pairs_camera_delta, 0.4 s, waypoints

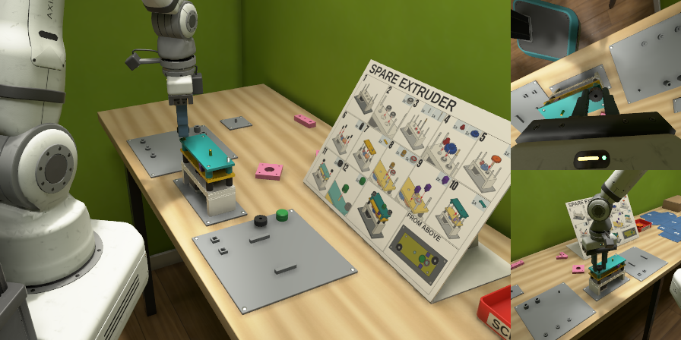R -151 -88 1062, 0 87 49, -15 -48 86, 25. Base. Camera 568, 0 -88 -48

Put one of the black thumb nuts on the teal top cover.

position x=+0 y=+8 z=+5 grip=-6
